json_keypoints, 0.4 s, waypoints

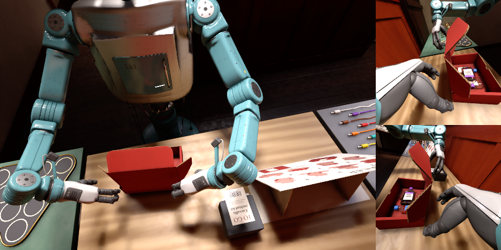R 541 -134 155, -40 20 -90, 45 89 0, 78, tips 15 0 125, 21 93 126, 4 93 125. L 535 142 154, -39 -21 -89, -48 88 0, 78, tips 15 0 124, 21 -93 126, 4 -93 125. Base. Camera 766 171 808, -57 -2 -82, 5 100 -6
{"right": {"points": [588.6, -157.2, 262.4, 518.7, -177.3, 155.1, 562.9, -89.9, 154.6], "thumb": [15.3, 0.1, 124.7], "index": [21.3, 93.1, 125.8], "middle": [3.8, 92.9, 125.0]}, "left": {"points": [582.3, 167.7, 261.3, 511.4, 185.0, 154.2, 558.6, 99.0, 153.9], "thumb": [15.0, -0.3, 124.3], "index": [21.3, -93.4, 125.7], "middle": [3.9, -93.4, 125.1]}, "base": [0.0, 0.0, 0.000]}

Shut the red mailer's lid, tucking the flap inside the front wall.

{"right": {"points": [582.9, -144.1, 253.0, 497.7, -156.4, 156.2, 541.7, -69.0, 155.8], "thumb": [15.4, 0.1, 124.7], "index": [21.3, 93.4, 125.7], "middle": [3.8, 93.0, 124.9]}, "left": {"points": [575.4, 156.8, 252.4, 489.8, 164.6, 155.5, 537.4, 79.6, 155.6], "thumb": [15.0, -0.4, 124.3], "index": [21.2, -93.6, 125.7], "middle": [3.8, -93.6, 125.1]}, "base": [0.0, 0.2, 0.000]}
